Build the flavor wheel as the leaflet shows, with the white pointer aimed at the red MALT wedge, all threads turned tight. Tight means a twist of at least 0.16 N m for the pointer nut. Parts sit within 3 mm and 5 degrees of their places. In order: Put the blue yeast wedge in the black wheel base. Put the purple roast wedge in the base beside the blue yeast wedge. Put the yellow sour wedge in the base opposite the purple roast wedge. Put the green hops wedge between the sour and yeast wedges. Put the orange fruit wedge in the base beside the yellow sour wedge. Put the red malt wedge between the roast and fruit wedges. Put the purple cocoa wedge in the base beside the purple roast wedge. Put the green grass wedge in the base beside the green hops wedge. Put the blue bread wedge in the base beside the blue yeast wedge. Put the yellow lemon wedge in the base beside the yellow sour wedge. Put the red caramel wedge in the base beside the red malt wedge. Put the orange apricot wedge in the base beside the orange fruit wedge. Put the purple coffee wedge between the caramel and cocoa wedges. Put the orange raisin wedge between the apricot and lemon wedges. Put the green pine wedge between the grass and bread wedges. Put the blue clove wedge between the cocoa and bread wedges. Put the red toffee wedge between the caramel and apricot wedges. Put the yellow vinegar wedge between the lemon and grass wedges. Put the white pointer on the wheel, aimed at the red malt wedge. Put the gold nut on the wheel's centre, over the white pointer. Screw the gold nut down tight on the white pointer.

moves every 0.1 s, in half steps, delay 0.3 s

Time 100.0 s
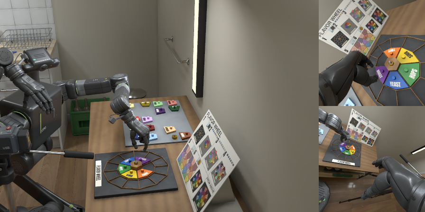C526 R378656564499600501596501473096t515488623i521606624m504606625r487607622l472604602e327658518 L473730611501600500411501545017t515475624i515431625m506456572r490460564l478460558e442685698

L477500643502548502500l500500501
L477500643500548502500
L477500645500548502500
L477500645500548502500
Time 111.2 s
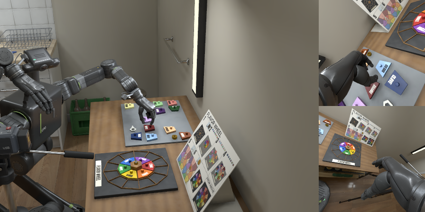C526 R378656564499600501596501473096t515488623i521606624m504606625r487607622l472604602e327658517 L479731678500600499403500526017t515475624i515431625m506456574r490460566l478461559e418684756

L497510628502442502500
L496524610502452502500
L498532582502464502500
L499532548502480500500
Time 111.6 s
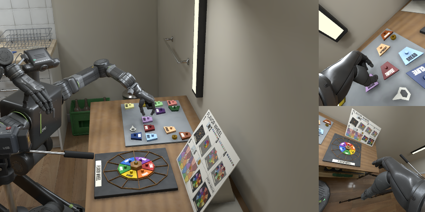C526 R378656564499600501596501473096t515488623i521606624m504606625r487607622l472604602e327658517 L479731702501600499401500489017t515475624i515431625m506456574r490460566l478461559e409686764

L500522518502492500500
hold
hold
L498498500500500500500
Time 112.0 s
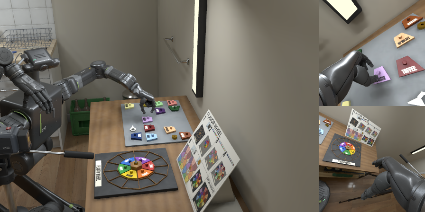C526 R378656564499600501596501473096t515488623i521606624m504606625r487607622l472604602e327658517 L478737717500600500405500469017t515475624i515431625m506456574r490460566l478461559e402690769

L498498500
L500500500t500498500i500501500
L500508498t500497500i500502500
L500518496500498500500t500493499i500506499m500500497r500500498l501500498
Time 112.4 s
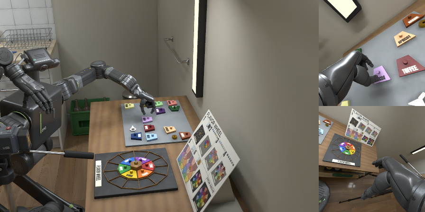C526 R378656564499600501596501473096t515488623i521606624m504606625r487607622l472604602e327658517 L478738717500600500405500468017t515475624i515431625m506456574r490460566l478461559e402690769

L498526496t500497500i500503500m499500500r500500501l501500500
L498528498t500497500i500503500m500500501r500500501
L498524500t500498501i500502501m500500502r500500501l500500501
L500518500t500497500i500503500
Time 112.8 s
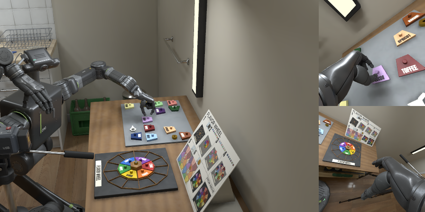C526 R378656564499600501596501473096t515488623i521606624m504606625r487607622l472604602e327658517 L478741716500600500405500468009t515470624i516435625m506456572r490460565l479461558e403691769

Lt500496500i500504500
Lt499495500i500505500
hold
Lt500498500
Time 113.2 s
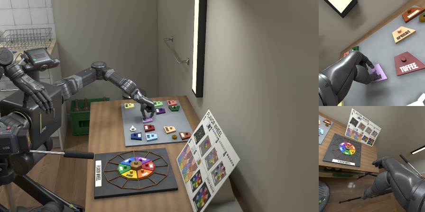C526 R378656564499600501596501473096t515488623i521606624m504606625r487607622l472604602e327658517 L478745716500600500405500468005t515467624i516438625m506456574r490460566l479461559e403692769

Lt501496499i501504499m500500499r500500499
Lt501492497i501508497m500500497r500500497l500499498
Lt501489496i502511496l501500497
Lm500500497r500500497l501499497
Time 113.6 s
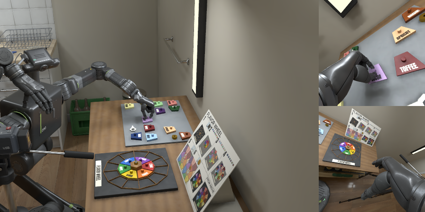C526 R378656564499600501596501473096t515488623i521606624m504606625r487607622l472604602e327658517 L478745716500600500405500468002t515465625i515440626m506456574r490460566l479461559e403692768

Lt501489496i502511496m500500497r500500497l501499498
L500498496m500500497r500500497l500500498
Lm500500497r500500497l500500498
hold
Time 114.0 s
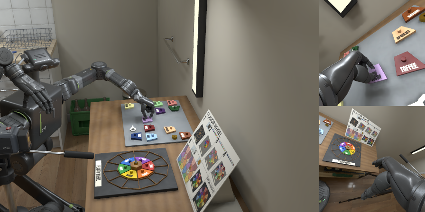C526 R378656564499600501596501473096t515488623i521606624m504606625r487607622l472604602e327658517 L478745716500600500405500468000t515464624i516441625m506456571r490460563l479460556e403692769

Li501510497m500500497r500499497l500499498
hold
Lt501489497m500500497r500499498l500499498
L500492500
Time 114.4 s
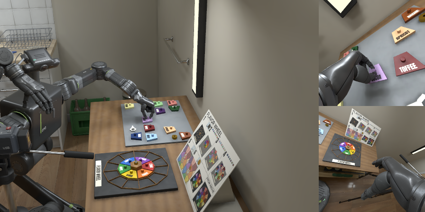C526 R378656564499600501596501473096t515488623i521606624m504606625r487607622l472604602e327658517 L478745716500600500405500468001t515464624i516442625m506456567r490460559l479460554e403692768

L500478500m500499498r499499499
L500458490500504500500
L497442474500514500500e506482496
L495448446500530500500i502511496m500500499r500499499e514478490
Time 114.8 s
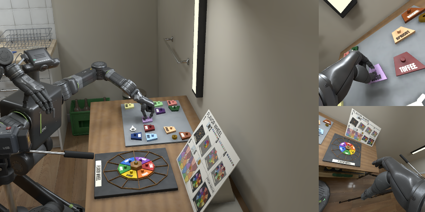C526 R378656564499600501596501473096t515488623i521606624m504606625r487607622l472604602e327658517 L478744716500600500405500468001t515464624i516441625m507456564r490459557l478459552e403692768

L494462414500548500500
L492484388500560502500
L493494376500568502500
L493498372498570500500
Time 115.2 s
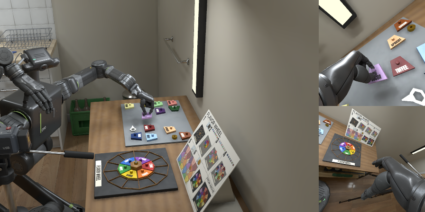C526 R378656564499600501596501473096t515488623i521606624m504606625r487607622l472604602e327658517 L478735709500600500402500480001t515464624i516441625m507455563r490458556l478459551e404689768

L491498370498572500500e549482459
L491498370498570500500e553480451
L491496368498572500500
L491496370498570498500
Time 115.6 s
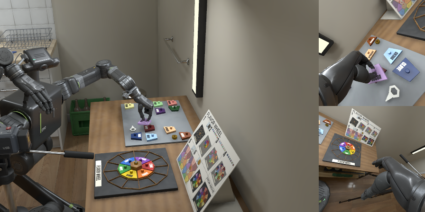C526 R378656564499600501596501473096t515488623i521606624m504606625r487607622l472604602e327658517 L476734685499600500403499525001t515464624i516441625m507455563r490457556l478459551e412687761

L491496372498570498500
L491498372498570500500e558498419
L491498372498572500500e558500407
L491500372498570500500
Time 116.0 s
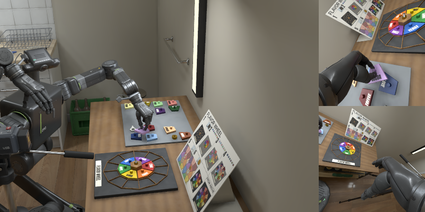C526 R378656564499600501596501473096t515488623i521606624m504606625r487607622l472604602e327658517 L474734659500600500426499567001t515464624i516441625m507455563r490457556l478459551e423683750

L491504380498566500500
L492508396498558500500
L494512428498542498500
L495510460498524498500
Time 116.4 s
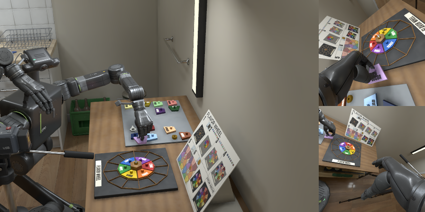C526 R378656564499600501596501473096t515488623i521606624m504606625r487607622l472604602e327658517 L473734634499600501465499594001t515464624i516441625m507455563r490457556l478459551e435684732

L498504484
L498500498498502500500
hold
hold
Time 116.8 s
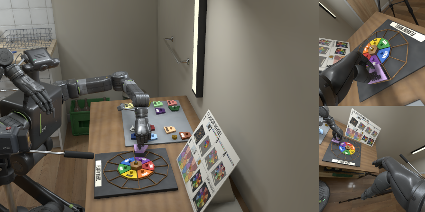C526 R378656564499600501596501473096t515488623i521606624m504606625r487607622l472604602e327658517 L472736621500600500491500600001t515464624i516441625m507455563r490457556l478459551e441689716

hold
hold
hold
L500496506
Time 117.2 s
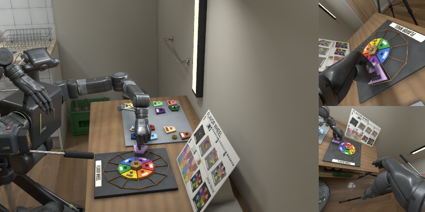C526 R378656564499600501596501473096t515488623i521606624m504606625r487607622l472604602e327658517 L472737621499600499491500600001t515464624i516441625m507455563r490457556l478459551e441689716

hold
hold
L498498500
hold
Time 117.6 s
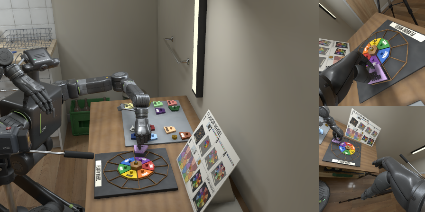C526 R378656564499600501596501473096t515488623i521606624m504606625r487607622l472604602e327658517 L472737621499600500491500600001t515464624i516441625m507455563r490457556l478459551e441689716

L498500500502500500500
L498510500508500498500
L498520500514500498500e504488480
L498526498516500498500
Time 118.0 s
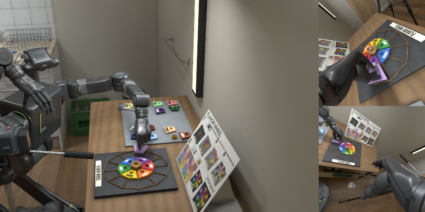C526 R378656564499600501596501473096t515488623i521606624m504606625r487607622l472604602e327658517 L472737621499600500491500600001t515464624i516441625m507455563r490457556l478459551e441689716

L498524496514500498500
L498518494
L498510492498500500500t502491498i501508498
L498506500486500500500t500497499i500503499
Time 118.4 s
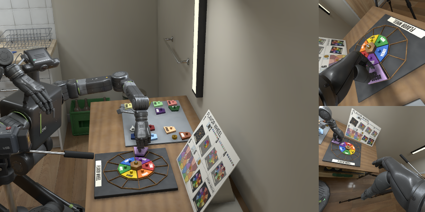C526 R378656564499600501596501473096t515488623i521606624m504606625r487607622l472604602e327658517 L472741621501600508491492599001t515464624i516441625m507455563r490457556l478459551e441688713

L500506508480500502500t500501500i500499500
L500504510484500500500t500501500
L500500504t500501500i500498500
Lt500502500i500497500
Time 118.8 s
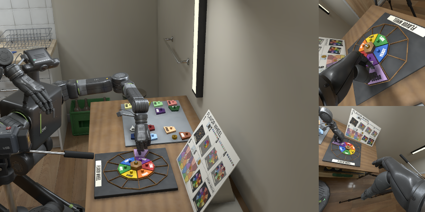C526 R378656564499600501596501473096t515488623i521606624m504606625r487607622l472604602e327658517 L472743620501600505491495599003t515465625i516441625m507455563r490457556l478459551e442689712

hold
Lt500502500
hold
Li499499500
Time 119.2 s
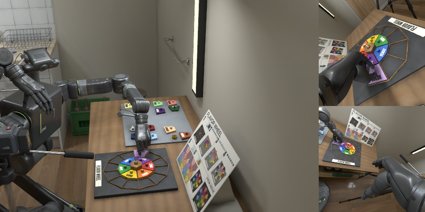C526 R378656564499600501596501473096t515488623i521606624m504606625r487607622l472604602e327658517 L472744620500600500491500600006t515467625i516438625m507455563r490457556l478459551e441692715

L498488502500500502500
L498474506t500504499i499497500m500500501r500500501
L502462520498498502500t500507500i499493500m500500502r500502503l500501504
L505462544498494500500i500495500m500501507r500502506l500501503
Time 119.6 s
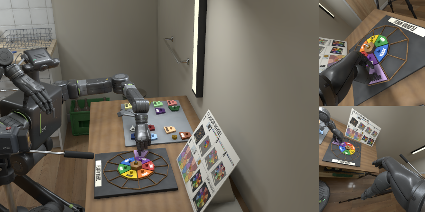C526 R378656564499600501596501473096t515488623i521606624m504606625r487607622l472604602e327658517 L472744620500600500491500600007t515468624i516438625m507455563r490457556l478459551e441692715

L510474582500488500500i500497500m500501504r500501504l501503504e479484566
L514488616500484500500m500501507l501502503e468492591
L517496638500482500500r500500502l501501503e456498605
L517500646500480500500m499500505e446506607
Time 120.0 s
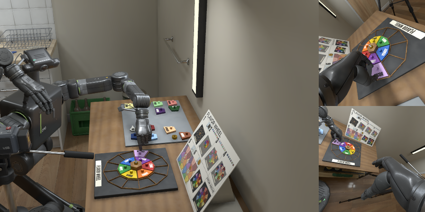C526 R378656564499600501596501473096t515488623i521606624m504606625r487607622l472604602e327658517 L473738625499600500488500599016t515475624i515432625m507456567r490460561l478460555e440690719

L519500648500478500500r500500502l500500502e440506601
L519498646500478502500r500500502e438506589
L519498644502480502500r500500502
L519496646502480500500r500500502l500499501
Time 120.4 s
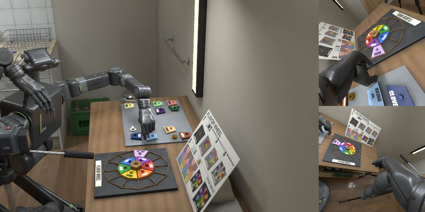C526 R378656564499600501596501473096t515488623i521606624m504606625r487607622l472604602e327658517 L476737652500600499475500597017t515475624i515431625m506457573r490460563l479462558e432689738

L517500646502480500500
L519498646500480500500
L519498646500480500500
L519498646500478500500
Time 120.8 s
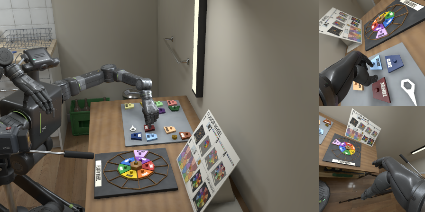C526 R378656564499600501596501473096t515488623i521606624m504606625r487607622l472604602e327658517 L481737680500600500462500592017t515475624i515431625m506457574r490460566l478461559e420691755

L519500646502478500500e453502533
L519498646502478500500e459496527
L519498644502480500500
L519498646500480500500
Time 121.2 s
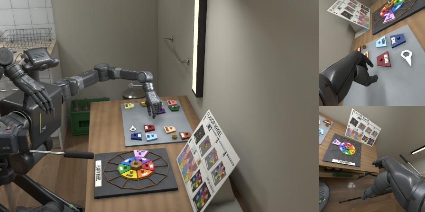C526 R378656564499600501596501473096t515488623i521606624m504606625r487607622l472604602e327658517 L485737709500600499449500586017t515475624i515431625m506457574r490460566l478461560e408694765

L519498646500478500500
L519498646502478500500
L519500638502480500500
L519500630502482500500
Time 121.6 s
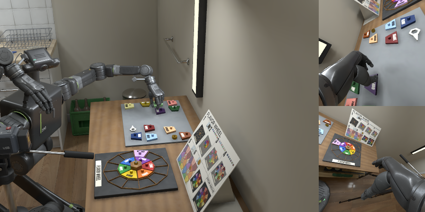C526 R378656564499600501596501473096t515488623i521606624m504606625r487607622l472604602e327658517 L489737737500600499437500578017t515475624i515431625m506457574r490460566l478461560e401694770

L514502598502486500500
L509502564502490500500
L505502528
hold
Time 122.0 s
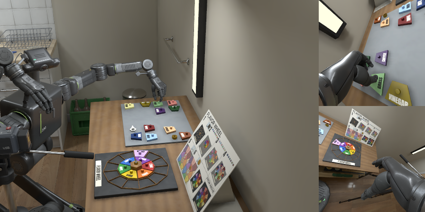C526 R378656564499600501596501473096t515488623i521606624m504606625r487607622l472604602e327658517 L493738767500600499427500568017t515475624i515431625m506457574r490460566l478461560e403694768

hold
hold
hold
hold
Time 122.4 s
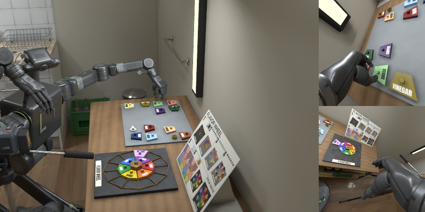C526 R378656564499600501596501473096t515488623i521606624m504606625r487607622l472604602e327658517 L493738770500600500425500566017t515475624i515431625m506457574r490460566l478461560e404694767

L500496496
hold
hold
L498496496
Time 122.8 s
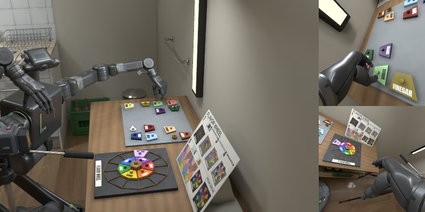C526 R378656564499600501596501473096t515488623i521606624m504606625r487607622l472604602e327658517 L494738770500600500425500566017t515475624i515431625m506457574r490460566l478461560e404694767

hold
hold
L498506500500498500500t500498500i500501500
L498516500t501493499i501506499m500500499r500500499l501500499
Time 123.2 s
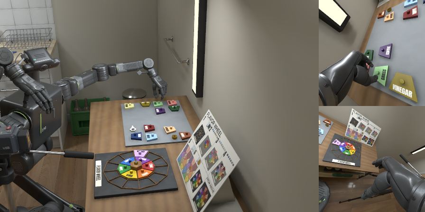C526 R378656564499600501596501473096t515488623i521606624m504606625r487607622l472604602e327658517 L494738770500600500425500567017t515475624i515431625m506457574r490460566l478461560e404694768

L498526500t500495500i500504500m500500501r500501500l501500500
L498528500t500496500i500504500
L498522498t500497500i500503500
L498516498t500496500i500504500
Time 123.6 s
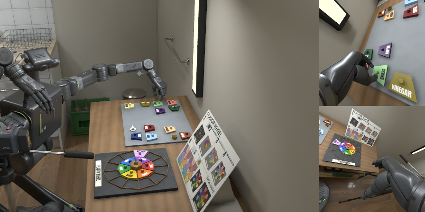C526 R378656564499600501596501473096t515488623i521606624m504606625r487607622l472604602e327658517 L493740770499600500425500566011t515471624i516434625m506457573r490460566l479461559e404695768

Lt500496500i500504500r500499500
Lt500496500i500504500
Lt499496500i500504500
Lt499501500i500504500
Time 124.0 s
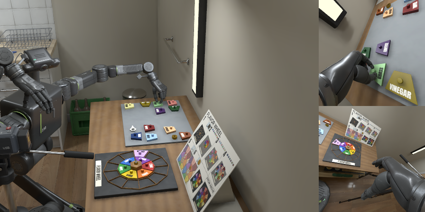C526 R378656564499600501596501473096t515488623i521606624m504606625r487607622l472604602e327658517 L493745770500600500425500566005t515467624i516438625m506457574r490460566l479461560e404696768

Lt500497499i500503499m500500499
Lt501492497i501506497m500500497r500500498l500500498
Lt502487496i502509496r500500497
L498490498m500500497r500500497l501500497
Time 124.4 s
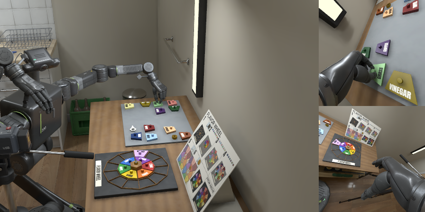C526 R378656564499600501596501473096t515488623i521606624m504606625r487607622l472604602e327658517 L493745770500600500425500566003t515466625i516441626m506457575r490460566l479461560e404696768

L498476498t501490497m500500497r500500497e498490500
L498456488m500500497r500500497l501500498e494486502
L493442472500498500500m500500497r500500497l500500498e484482508
L485448440500496500500
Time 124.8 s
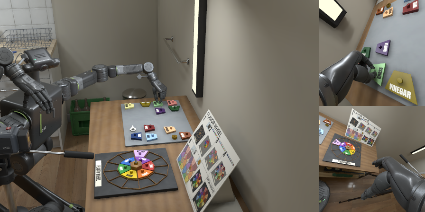C526 R378656564499600501596501473096t515488623i521606624m504606625r487607622l472604602e327658517 L493744770500600500425500566000t515464624i516441625m506456571r490460563l479461557e403695768

L474462405m500500497r500500497l500500498
L467480377500496500500
L463490361500494500500m500500497r500499497l500499498
L463496357498494500500
